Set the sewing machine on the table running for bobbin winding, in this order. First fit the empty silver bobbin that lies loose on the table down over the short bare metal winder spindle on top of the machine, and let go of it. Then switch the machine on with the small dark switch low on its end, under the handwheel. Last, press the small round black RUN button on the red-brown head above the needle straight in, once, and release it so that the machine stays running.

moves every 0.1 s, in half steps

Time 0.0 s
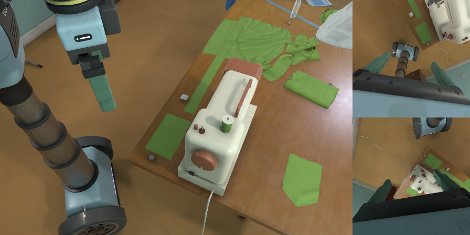C552 R466568320500600500468500595110e414531269 L463570413501600500532500405110e410528465

R500500500500500500497
R497506492500502500500
R491514479500504498493
R483530460499508496500
R475546445499512496500e481586450
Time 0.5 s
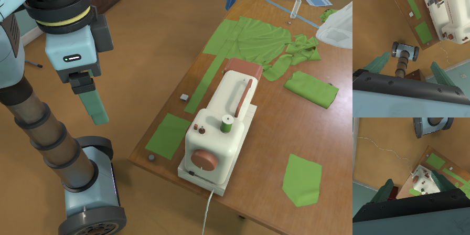C552 R463572314502600500472500596100e412538265 L463570414501600500532500405110e410528465

R475550447499510496492e482590456
R484536468500508498500e492570473
R492524487500506498500e502548488
R495520493e507542493
R493518491498504500500e511548494
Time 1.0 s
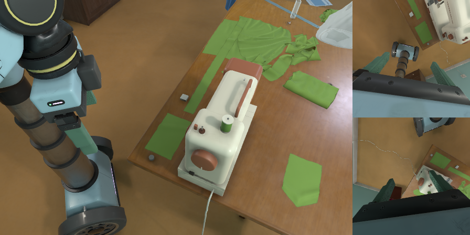C552 R460580308505600500478501598092e411556257 L463570414501600500532500405110e410528465

R495518491498504498500e512546496
R497516492e497524494
R495516493500504498500e479496493
R493518491500506498500e466484490
R493518491
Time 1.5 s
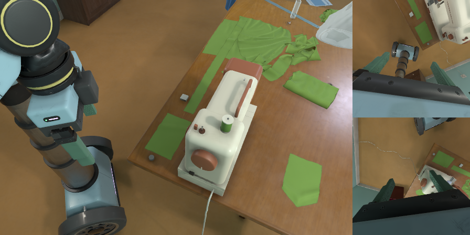C552 R458585305506600499482502598092e408561256 L463570413501600500532500405110e410528465

R493526493500504498492
R492556499499512496500
R487588508499518492494
R491600525499518492500
R497596543501518492495
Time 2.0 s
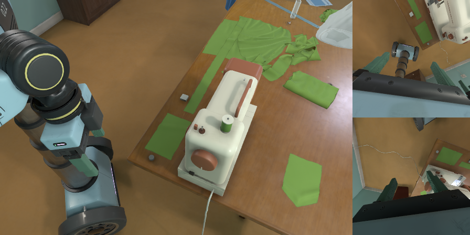C552 R455605308511599497495503600073e399554255 L462570413501600500532500405110e410528465

R505592556501516492500
R506590564499514492495
R507588566499514494500
R507586566501516494496
R507586566501516494500
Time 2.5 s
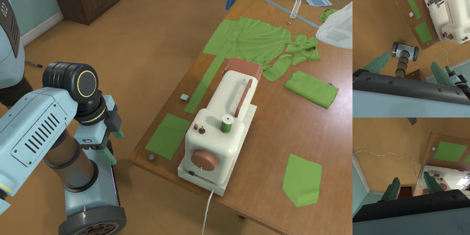C552 R457630326516599495510503599064e417573258 L463570413501600500532500405110e410528465

R507586566499514492495
R507586566499514492500
R507586566499516492496e542596559
R507586566499516494500e532590562
R508586565501514494495e521588566
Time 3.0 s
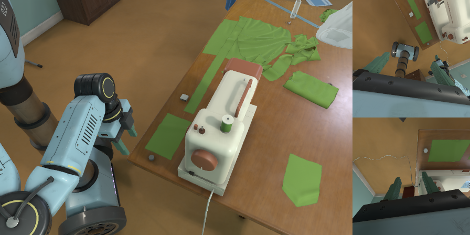C552 R459654344521597492524503597050e430602274 L463570413501600501532500405110e410528465

R507586566501514494500
R506586564499514492496
R506588562499514492500
R507590558499514492500
R513594541501514494500
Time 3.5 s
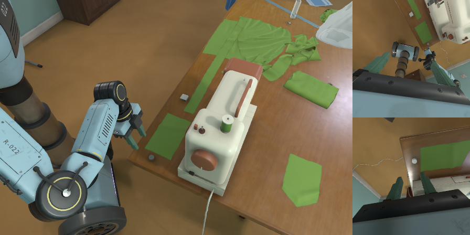C552 R461678360526596488538501593046e433622292 L463570413501600500532500405110e410528465

R519592524501514494500
R519572508501510494500
R514548496499506496497
R507522495500504498497
R504506498
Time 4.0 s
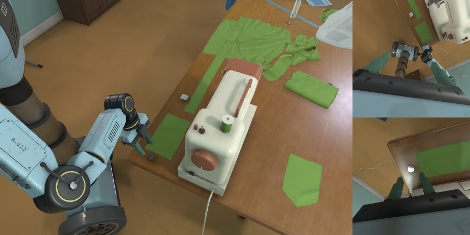C552 R465692362528595486544500590043e430628299 L463570413501600500532500405110e410528465

R502500498
hold
hold
hold
R502514500500500500496
R504528498500500500488
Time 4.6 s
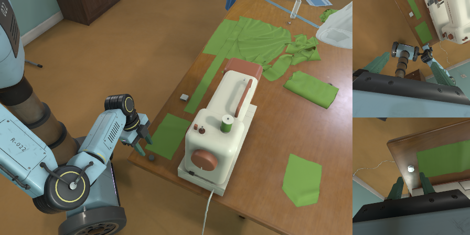C552 R465693362528595486545500590040e430629298 L462570413501600500532500405110e410528465

R506542497e489512507
R509550495e487514510
R507544495
R507532495
R508526497
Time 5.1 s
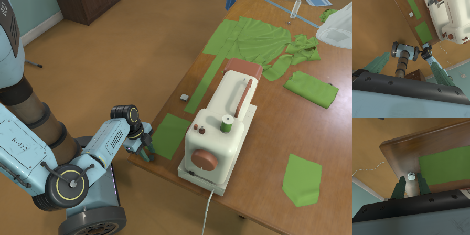C552 R467704360528595486545500590031e428631301 L463570413501600500532500405110e410528465

R506522497
R504512498
R500506498
R500506498500500502469
hold
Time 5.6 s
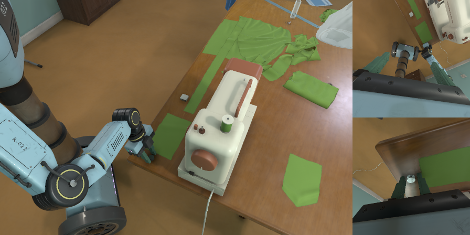C552 R468706360528595487544499590024e428632301 L462570413501600500532500405110e410528465

hold
hold
hold
hold
R494492499
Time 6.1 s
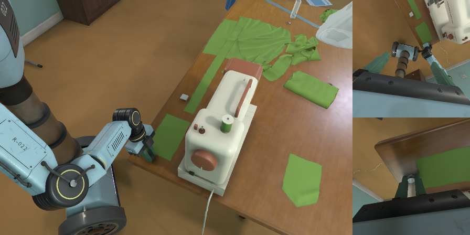C552 R468706360528595487544499590018e428632301 L462570413501600500532500405110e411528465

R492472499
R498438502
R508412499
R521402493
R533402488e524468483
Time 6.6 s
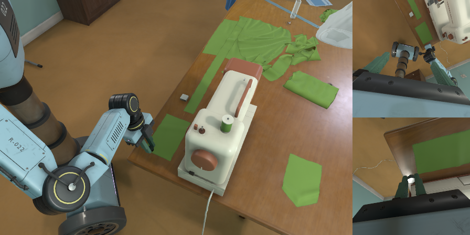C552 R470686360528595487544499590018e432626297 L462570413501600500532500405110e410528465

R536402485
R536402485
R536402485
R538402485e537446489
R538402485e537444491
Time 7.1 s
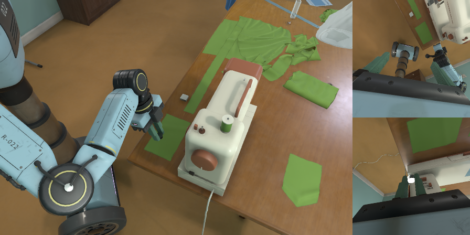C552 R480659355528595486544500590018e440615293 L463570413501600500532500405110e410528465

R537402487e533442494
R537402487e533436494
R538402485e531428492
R538402485e529424494
R540404485e526420495
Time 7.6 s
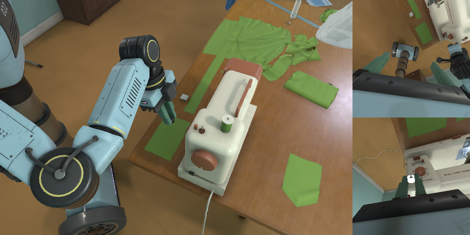C552 R491633351528595486544500590018e448596291 L463570413501600500532500405110e410528465

R553418477e518432496
R571436469e512452500
R578464468
R575490470
R548512480
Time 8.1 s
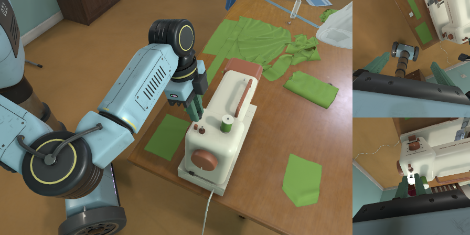C552 R509621343527595486545500589018e452585291 L463570413501600500532500405110e410528465

R519526491
R504522498
hold
hold
hold
R502508498
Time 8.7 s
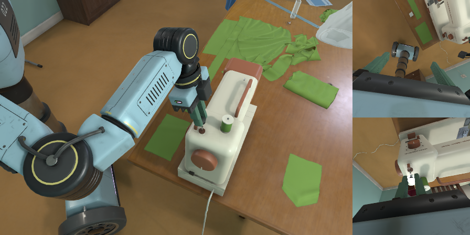C552 R510625343528595486544500590018e452586291 L463570413501600500532500405110e410528465

R503516496
R503518496
R502516498
R500514500
R498512500
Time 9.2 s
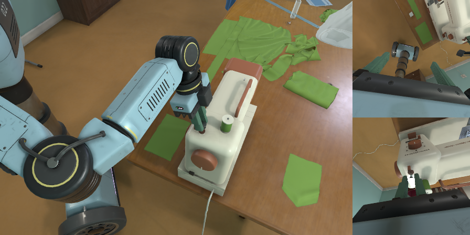C552 R511629342528595486544500590018e451587290 L463570413501600500532500405110e410528465

hold
hold
hold
R498510502
R498518502
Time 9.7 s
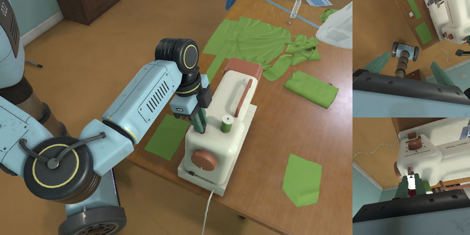C552 R511631342529595486545500590018e451588290 L463570413501600500532500405110e410528465

R498520502
R498518500
R498512500
R498506500500500502518
hold
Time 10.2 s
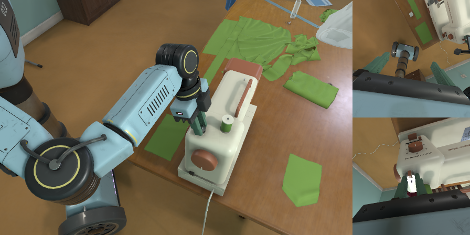C552 R511634342528595486544500590028e451589290 L462570413501600500532500405110e410528465

hold
hold
hold
hold
R500482502
R498466500502502500500
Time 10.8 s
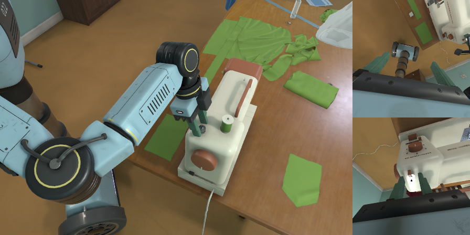C552 R511632342528595486545500590036e451589291 L463570413501600500532500405110e410528465

R487452492506506501500
R475450481513510504495
R466472468519514508500
R459502461525518509492
R456516457528522511500
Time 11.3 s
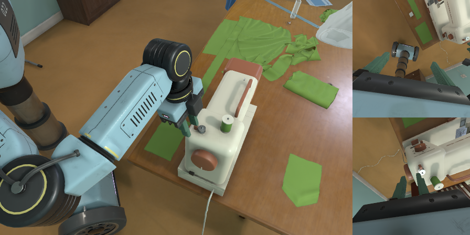C552 R502625335522598499556488582027e445585281 L463570413501600500532500405110e410528465

R454516456528522511496
R454514456528520511500
R454514458528522511497
R456516459528522511500
R460518459530520510496
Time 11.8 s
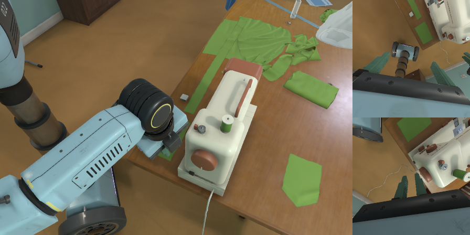C552 R491629325515597519572476566020e427580264 L462570413501600500532500405110e410528465

R465520462530520510500
R470524468528520511500
R476530473528522511500
R485534476528522511495
R491538481530520510500
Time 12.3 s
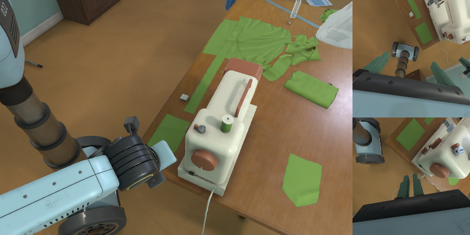C552 R483637316513589544586468539011e413570257 L462570413501600500532500405110e410528465

R496544484530520510500
R504550487528522511500
R511552493527522509500
R516556498527520509500
R518558500528520511496
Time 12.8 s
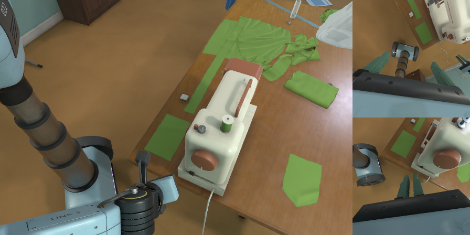C552 R485651313516576563594469513011e414573257 L462570413501600500532500405110e410528465

R520558499528522511500
R522558499530522510500
R522558499529522508500
R522558499527522509495
R523556503528522511500
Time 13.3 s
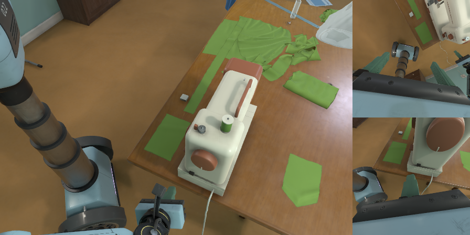C552 R491666312524560576597477488000e420586261 L463570413501600500532500405110e410528465

R523552509528522511500
R522550515527522509500
R523548521527522509500
R524544529528522511500
R522538533525520509500
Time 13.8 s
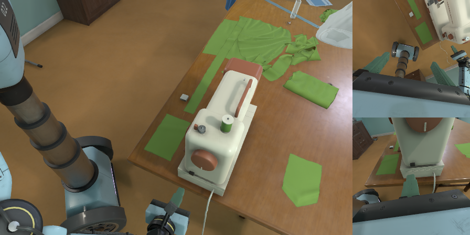C552 R498680318537540584593494462000e424605270 L463570413501600500532500405110e410528465

R518528528519516506500
R511518519513510504500e509524523
R505508509
hold
R500500500
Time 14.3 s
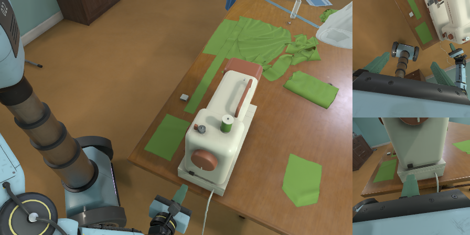C552 R500684321541534585590500457000e426611276 L463570413501600500532500405110e410528465

hold
hold
hold
R506510511
R513520524500502500500
R519526536
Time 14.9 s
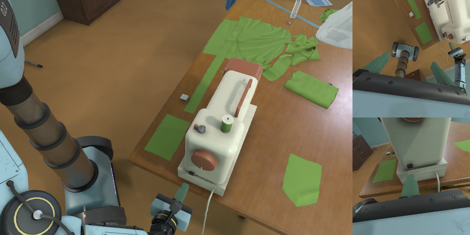C552 R501685323541534585590500457000e427613278 L462570413501600500532500405110e410528465

R521526538500502500500
R517516536
R514502530
R508490517
R503482506
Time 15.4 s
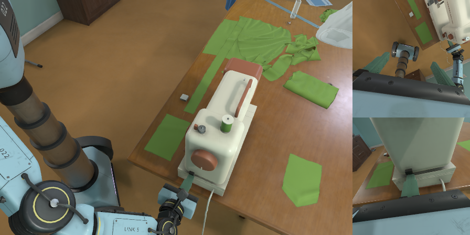C552 R505689332542534584590500456000e430617284 L463570413501600500532500405110e410528465

R500480498
R500480500
R500488500
R500494500
R495496491
